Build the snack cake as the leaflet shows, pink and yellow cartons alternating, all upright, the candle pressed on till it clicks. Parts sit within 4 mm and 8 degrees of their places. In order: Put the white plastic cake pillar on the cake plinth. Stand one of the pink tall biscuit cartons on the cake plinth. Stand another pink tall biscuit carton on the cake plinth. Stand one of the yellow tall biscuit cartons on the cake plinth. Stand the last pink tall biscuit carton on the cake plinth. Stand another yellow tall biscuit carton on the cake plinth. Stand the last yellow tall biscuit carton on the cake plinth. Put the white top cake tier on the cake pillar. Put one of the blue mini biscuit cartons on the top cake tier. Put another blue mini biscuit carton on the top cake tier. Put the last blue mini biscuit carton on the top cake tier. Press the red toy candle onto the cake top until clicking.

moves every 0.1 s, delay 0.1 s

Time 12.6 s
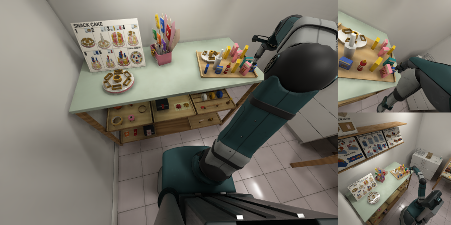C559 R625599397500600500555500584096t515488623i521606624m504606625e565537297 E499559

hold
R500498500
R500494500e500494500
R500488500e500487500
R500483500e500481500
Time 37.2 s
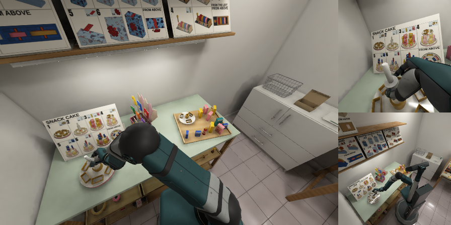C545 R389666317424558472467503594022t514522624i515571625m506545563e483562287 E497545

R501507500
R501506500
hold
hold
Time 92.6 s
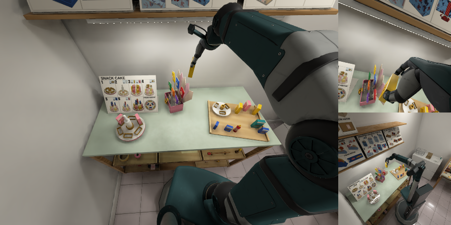C553 R526572381468594510528499596032t514514624i515576625m507545564e550530259 E519554

R446503487500489501500
R446504485500489500500
R446504484500489500500
R447505483500489501500
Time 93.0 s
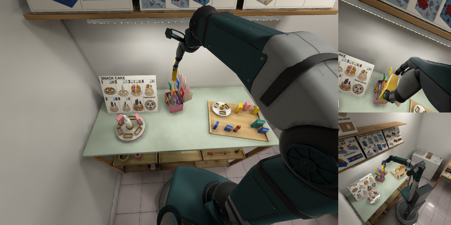C553 R504573375467594504512500599032t515514624i515576625m507545564e547530260 E519554

R448506481500489501500
R448507478500489501500
R449509477500489501500
R451511476500489501500
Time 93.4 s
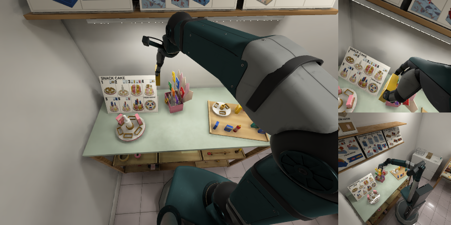C553 R483575367466594499496499600032t515514624i515576625m507545564e545530260 E519554

R452513476500489500500
R452515475500490500500
R452517475500490501500
R454519474500490501500
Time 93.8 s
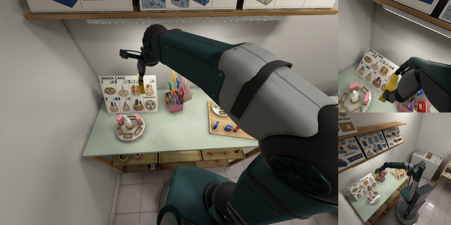C553 R463581357467594494480499598032t515514624i515576625m507545564e541531261 E519554

R456522475500491501500
R457526477500491501500
R459531481500492500500
R461535485500493500500
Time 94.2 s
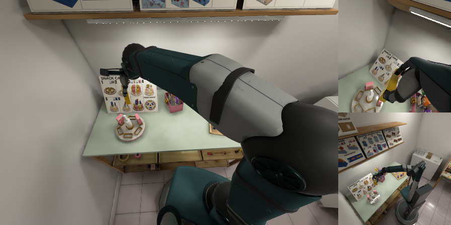C553 R445591348468594490467499594032t515514624i515576625m507545564e534533264 E519554

R464540491500495501500
R470539496500496501500
R482526498
hold
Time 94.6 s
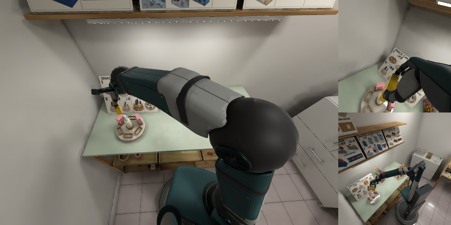C553 R432607345469594487460499592032t515514624i515576625m507545564e526536269 E519554

hold
hold
R488519502499499500500
R477538503499498500500
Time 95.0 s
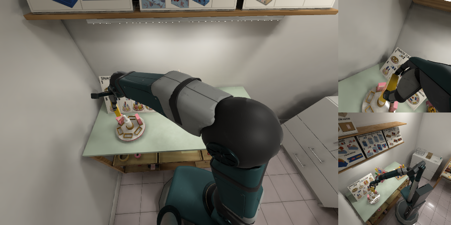C553 R430608345468594487460499592032t515514624i515576625m507545564e524537271 E519554

R472547504500498500500
R472545502500497500500
R475542501
R477539501500498501500
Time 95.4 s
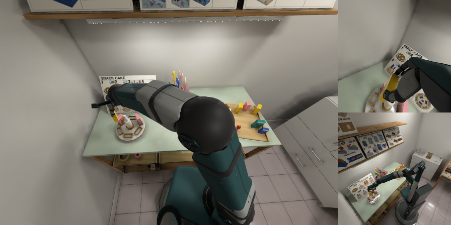C553 R419627346469594485456500590032t515514624i515576625m507545564e512546278 E519554

R484532500
R492523500
R498510500
R500503500
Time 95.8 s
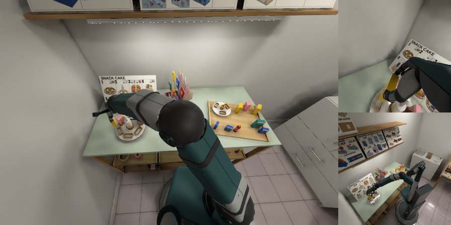C553 R413640346469594484455500589032t515514624i515576625m507545564e507551281 E519554

hold
hold
hold
R500508500501499499500
R500517500501498499500
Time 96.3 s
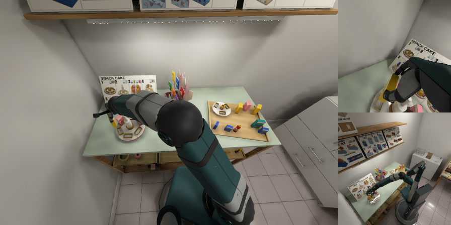C553 R413641346469594484454500589032t515514624i515576625m507545564e506551282 E519554

R499526500
R500530500
R501531500
R501530500
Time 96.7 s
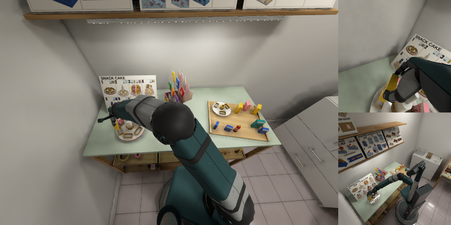C553 R413653346470594485453500588032t515514624i515576625m507545564e503556285 E519554

R500525500
R500517500
R500508500
R501503500
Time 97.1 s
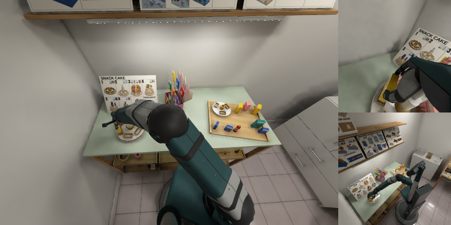C553 R413661346470594485453500588032t515514624i515576625m507545564e500560286 E519554

hold
hold
hold
R501502501
R501504501
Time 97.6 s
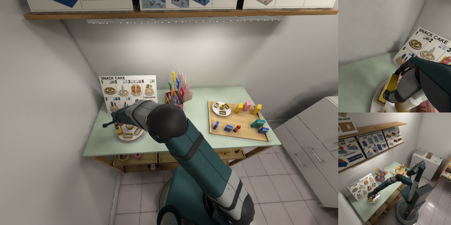C553 R413661346470594485453500589032t515514624i515576625m507545564e500560287 E519554

R501506500
R500506500
R499506499
R499506499
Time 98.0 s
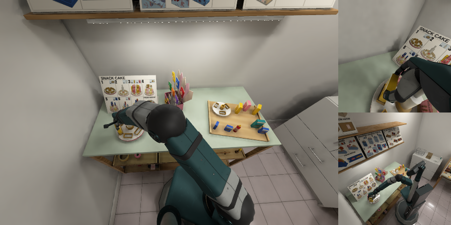C553 R413664346470594485454500589032t515514624i515576625m507545564e499561287 E519554

R499506499501500501500
R498506499
hold
R500501499500500500500
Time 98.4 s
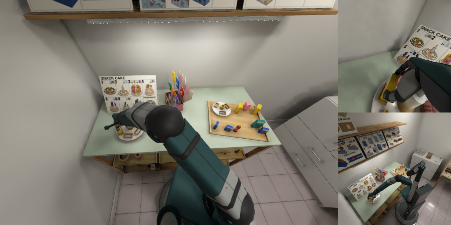C553 R412667346469594485453499588032t515514624i515576625m507545564e498563288 E519554

hold
hold
hold
R499497501499500499500
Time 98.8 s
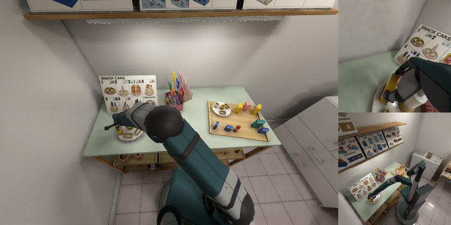C553 R412667345469594485453499588032t515514624i515576625m507545564e499562288 E519554

R498494502498500497500
R498495503496501496500
R498498503496501496500
R498499502497500497500
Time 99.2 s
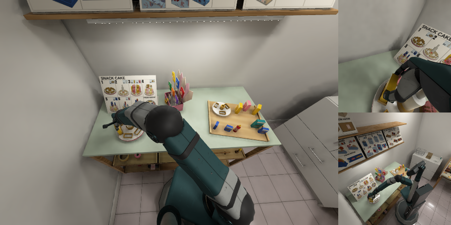C553 R412665346473595481454504589032t515514624i515576625m507545564e498563288 E519554

hold
hold
hold
hold
R501503500
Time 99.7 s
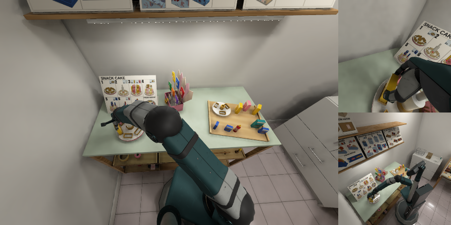C553 R411665347475595480454507589032t515514624i515576625m507545564e498564288 E519554

R502507500501500500500
R501509500
R500508500
R500509500500500500500
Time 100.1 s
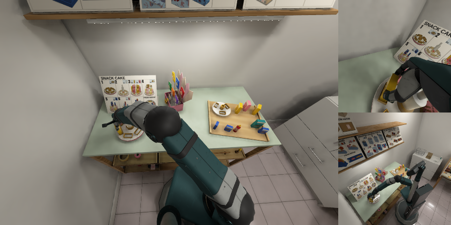C553 R411668347475595480454506588032t515514624i515576625m507545564e497565289 E519554

R500509500
R500506500
hold
hold
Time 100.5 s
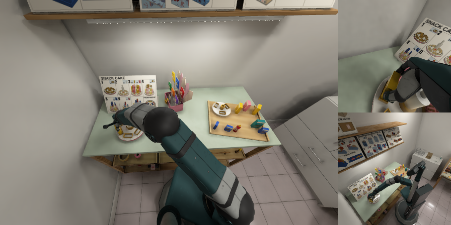C553 R411670347475595481454506588032t515514624i515576625m507545564e496566290 E519554

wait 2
Rt500504500i500497500
Rt501500500i500499500
R500500501t500498500i500502500
R500498501t500496500i500504500
R501488500t500492500i500511500m500499503
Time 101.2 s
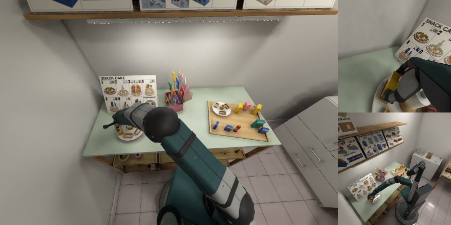C553 R412670347475595480454506588036t515511625i515578625m507545564e497566289 E519554

R501476500m500499505
R503462504t500496500m500500506
R506453508501501500500t500501500m500500506
R509448511m500500505
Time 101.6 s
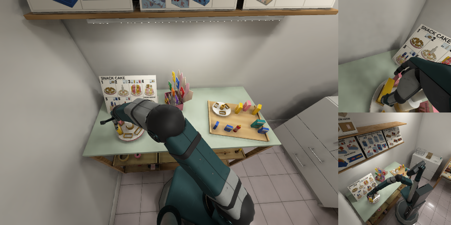C553 R413655348475595481454505589046t515505625i515587625m507544571e501559287 E519554

R510448512501501499500
R509449512
R510450513501501499500
R512450514501501499500
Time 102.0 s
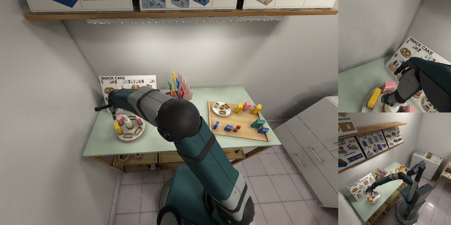C553 R417633354475595483456504590045t515506625i515587625m507544574e508552284 E519554

R514451516501501499500
R518455521501502498500
R522460526501503498500
R528467530502503498500
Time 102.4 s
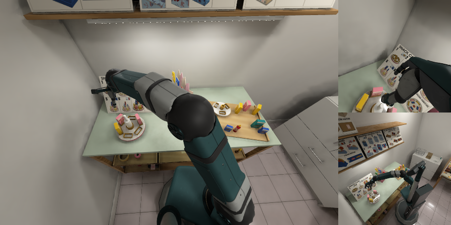C553 R424614362477596486459504591045t515506625i515587625m507544574e514548284 E519554

R532472532503503498500
R535476533503503498500
R537479533502504497500
R539483533502504497500
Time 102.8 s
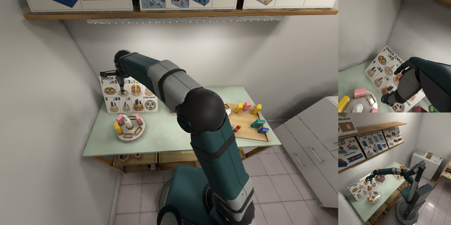C553 R439603376479597490463502593045t515506625i515587625m507544574e519547287 E519554

R541485533503504497500
R543487532503504497500
R544489531503504497500
R545491529502504497500
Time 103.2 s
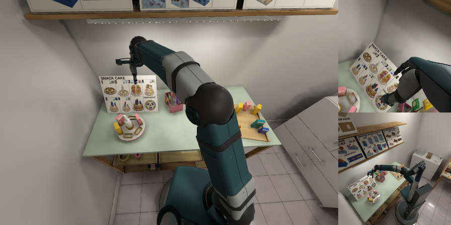C553 R456598390483598495469499595045t515506625i515587625m507544574e524547291 E519554

R547492528502504496500
R548493527502503496500
R549494525502504496500
R549495523502504497500
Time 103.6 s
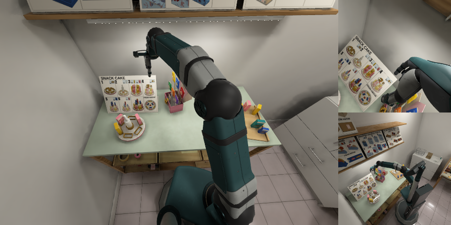C553 R476595401488599498474498597045t515506625i515587625m507544574e530547294 E519554

R550495522502504497500
R552496520502504496500
R552497519502504496500
R552497517502504496500
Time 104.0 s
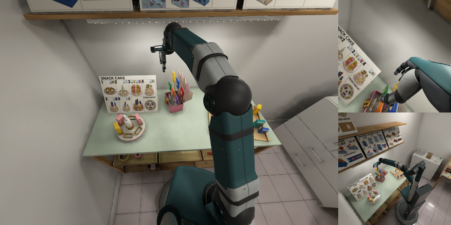C553 R497593409492600502479497598045t515506625i515587625m507544574e537547296 E519554

R553498516502504496500
R554499513501504496500
R554499511501504496500
R554499510501504496500
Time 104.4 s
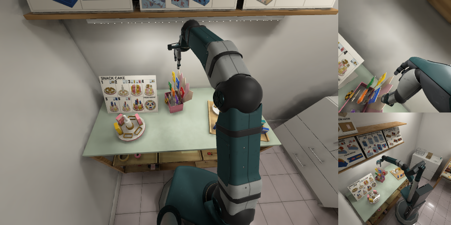C553 R519592415498600504485496599045t515506625i515587625m507544574e543547298 E519554

R554500509501504496500
R555501507501504496500
R555501504501504496500
R555501503501504496500
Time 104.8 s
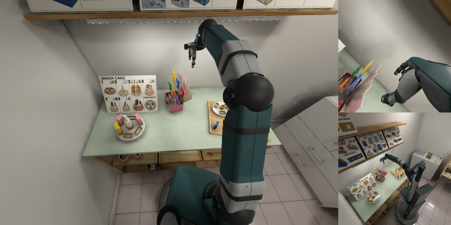C553 R542593418504600505491495599045t515506625i515587625m507544574e550547299 E519554

R555502502500503496500
R555503500500503495500
R555503498500504496500
R555504496500504496500
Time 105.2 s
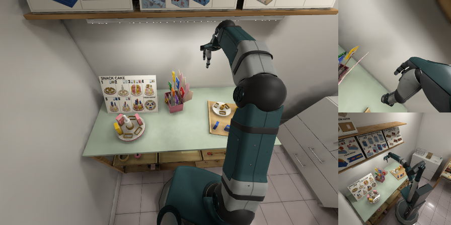C553 R565594418510599505496496600045t515506625i515587625m507544574e557548299 E519554

R555505495500504496500
R554506494500504496500
R554506492500504496500
R554507490499504496500
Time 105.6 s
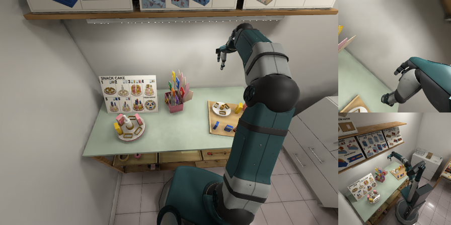C553 R588596416516599504502496600045t515506625i515587625m507544574e564548298 E519554

R553509489499504496500
R552511488499504496500
R552512487499503496500
R552514486499503496500
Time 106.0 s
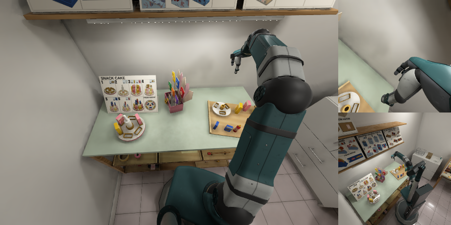C553 R610601411522598501507497600045t515506625i515587625m507544574e570549298 E519554

R550516485499504496500
R549518485499504496500
R545519485499503496500
R529513490
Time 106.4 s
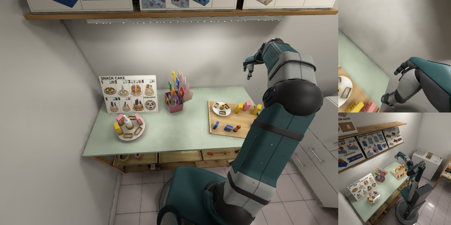C553 R630608405527596499512498599045t515506625i515587625m507544574e577551297 E519554

R511505496500501499500
hold
hold
hold
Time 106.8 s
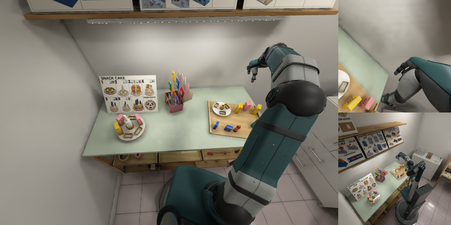C553 R633609404528596498513498599045t515506625i515587625m507544574e578551297 E519554

hold
R517511494499501499500
R533524489499503498500
R538536491499503498500
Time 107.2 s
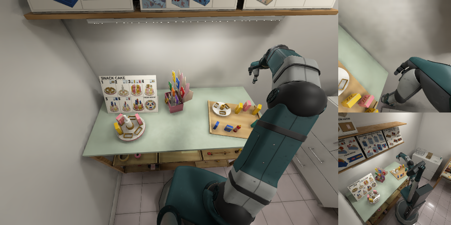C553 R639614402529596497515499599045t515506625i515587625m507544574e581553297 E519554

R533541495499502498500
R526546498499501498500
R524548500500501498500
R523549501500501498500
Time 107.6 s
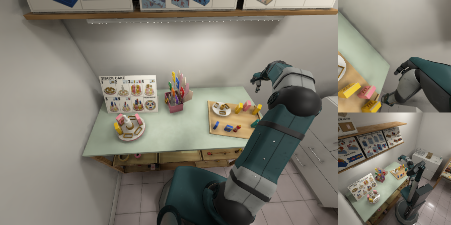C553 R651633400531595495517500599045t515506625i515587625m507544574e588561302 E519554

R522548501500501499500
R521546500500502499500
R519542500500501499500
R513534500
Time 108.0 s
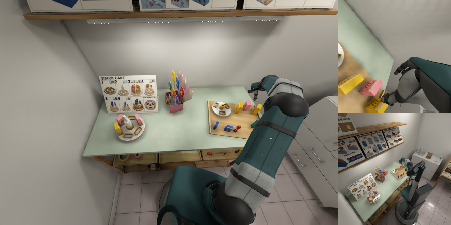C553 R660653401532594493519500598045t515506625i515587625m507544574e594572307 E519554

R507524500500500499500
R502512500
hold
R500500500
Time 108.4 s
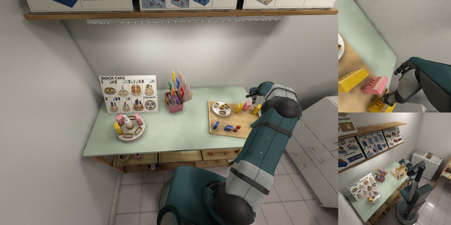C553 R662659401533594493519500598045t515506625i515587625m507544574e596576308 E519554

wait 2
R500506499
R500512499
R500518499
R500520499
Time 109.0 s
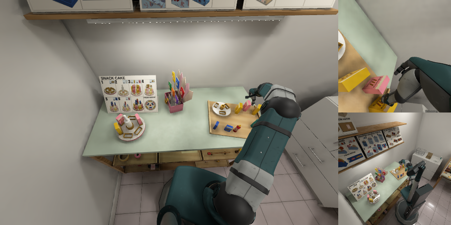C553 R662663401533594493519500598045t515506625i515587625m507544574e596578309 E519554

R500518500
R500513500
R500506500
hold
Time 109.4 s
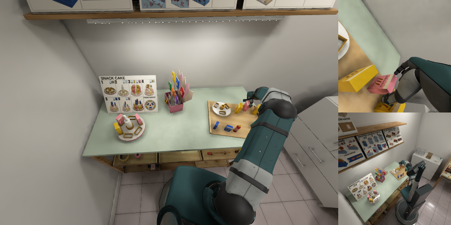C553 R662670400533594493519500598045t515506625i515587625m507544574e597580310 E519554

R500500500
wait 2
Rt500503500i500494500
hold
Rt500503500i500494500
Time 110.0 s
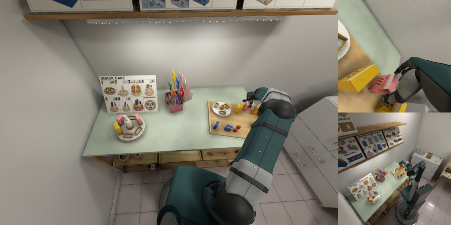C553 R662670400533594493519500598042t515508625i515584625m507544574e597581310 E519554

Rt500503500i500495500
Rt500503500i500495500
Rt500503500i500495500
Rt500503500i500495500
